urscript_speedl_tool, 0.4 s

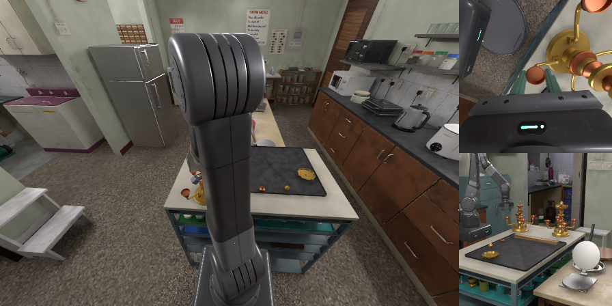R -57 572 434, -2 100 2, -59 -3 81, 38. Base. Camera 679, 0 61 79, 100 0 0

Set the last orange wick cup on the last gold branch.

speedl(in_tool([-0.002, 0.000, 0.001, 0.00, -0.01, 0.00]), a=5)
rq_move(132)
set_base([0.000, 0.000, 0.000])
